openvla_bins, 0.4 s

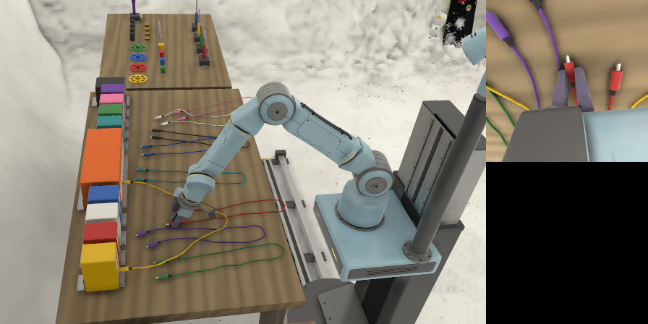R -218 196 1546, -47 75 46, -24 -61 75, 11. Base. Camera 1138, 7 -78 -62

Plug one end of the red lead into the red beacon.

129 101 105 128 128 128 0 128 128 128
